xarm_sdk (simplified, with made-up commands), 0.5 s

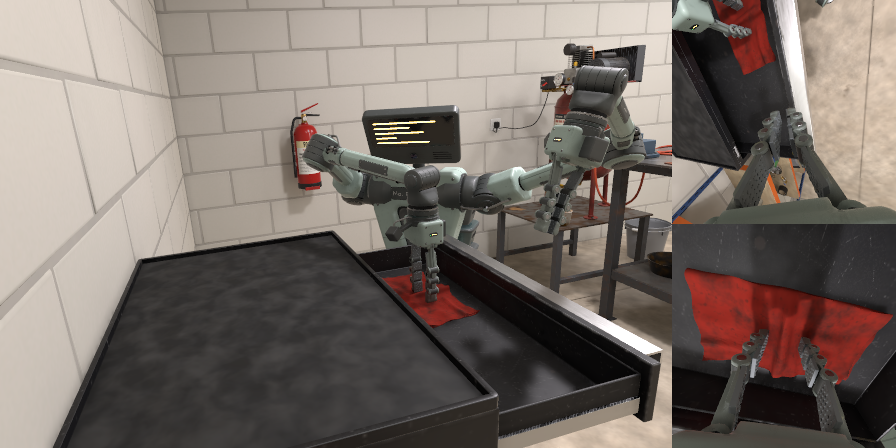R 511 161 873, 0 0 -100, -66 -75 0, 47. L 549 401 1055, 25 -24 -94, -67 66 -34, 10. Camera 1367 451 1291, -83 -49 -28, -49 87 -7
right.set_servo_cartesian([510.6, 160.7, 873.2, -179.9, -0.1, -41.5])
right.set_gripper_position(343)
left.set_servo_cartesian([548.6, 401.1, 1054.6, -159.8, 0.0, -134.8])
left.set_gripper_position(71)

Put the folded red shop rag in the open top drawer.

right.set_servo_cartesian([510.7, 160.6, 869.8, -179.9, -0.1, -41.3])
right.set_gripper_position(316)
left.set_servo_cartesian([549.1, 401.1, 1054.2, -159.9, 0.0, -134.8])
left.set_gripper_position(72)
